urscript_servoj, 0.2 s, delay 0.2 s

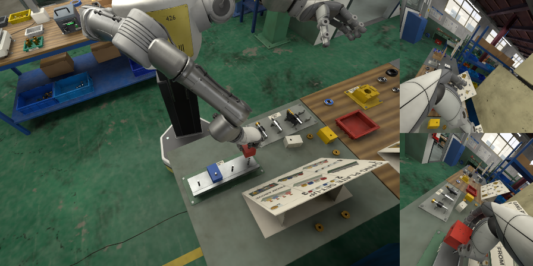R joints 117 -2 -126 72 -156 -18 -85, 523 251 162, 2 4 -100, -9 100 4, 38, tips 14 23 134, 26 77 135, 7 77 135, -11 47 60. L joints 33 138 -25 143 -124 75 8, 427 521 528, 91 19 -38, 23 -97 7, 104, tips 9 10 133, 25 -112 135, 6 -113 135, -11 -113 131. Torso joints 839. Base. Camera 886 43 880, -55 3 -84, 18 98 -9
servoj([2.0364, -0.0398, -2.1933, 1.2554, -2.7270, -0.3225, -1.4838]) # right
rq_move(162) # right
set_thumb([0.014, 0.023, 0.134]) # right
set_index([0.026, 0.077, 0.135]) # right
set_middle([0.007, 0.077, 0.135]) # right
set_ring([-0.011, 0.047, 0.060]) # right
servoj([0.5788, 2.4088, -0.4341, 2.4928, -2.1600, 1.3129, 0.1433]) # left
rq_move(0) # left
set_thumb([0.009, 0.010, 0.133]) # left
set_index([0.025, -0.112, 0.135]) # left
set_middle([0.006, -0.113, 0.135]) # left
set_ring([-0.011, -0.113, 0.131]) # left
set_torso([0.839])
set_base([0.000, 0.000, 0.0000])

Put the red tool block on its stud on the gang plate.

servoj([1.9898, -0.1047, -2.2283, 1.0857, -2.8541, -0.5074, -1.4188]) # right
rq_move(198) # right
set_thumb([0.016, 0.058, 0.122]) # right
set_index([0.024, 0.058, 0.130]) # right
set_middle([0.006, 0.060, 0.129]) # right
servoj([0.5817, 2.4113, -0.4381, 2.4979, -2.1625, 1.3108, 0.1472]) # left
set_torso([0.840])
set_base([0.000, 0.000, 0.0001])
